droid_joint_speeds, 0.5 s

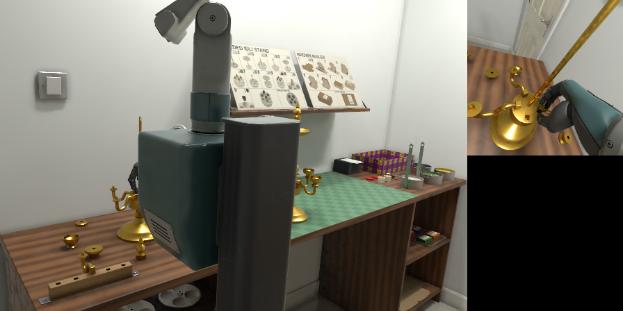R joints 93 51 -100 85 121 -46 -31, 607 -135 142, -6 17 -98, 59 80 10, 18, tips 15 31 124, 23 64 125, 6 64 125, -10 42 57, -22 41 52. Torso joints 677. Base. Camera -524 414 534, 75 -63 -21, -63 -77 5

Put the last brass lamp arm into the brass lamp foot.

[0.05, -0.01, 0.01, -0.03, 0.03, -0.06, 0.00, 0.77, 0.000, -0.003, 0.000, 0.000, 0.002, 0.000, 0.000, 0.002, 0.000, 0.000, -0.001, 0.009, 0.000, -0.002, 0.009, 0.001, 0.000, 0.000, 0.000]
